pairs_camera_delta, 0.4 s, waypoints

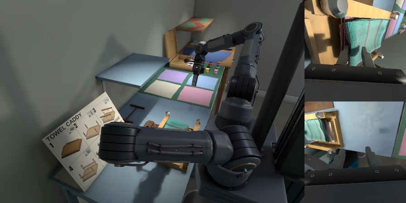R 274 -112 1231, -18 97 14, 36 -6 93, 50. L 84 204 958, 31 20 93, 28 -95 11, 31. Base. Camera 794, 0 -84 -54

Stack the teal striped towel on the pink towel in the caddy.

R: position x=+0 y=+0 z=+1 rotation rx=+0.1 ry=+0.3 rz=-0.4 | L: position x=-9 y=-10 z=-30 rotation rx=+0.4 ry=+0.2 rz=-0.1 grip=+8 | base forward=+0 left=+0 turn_left=+0.0
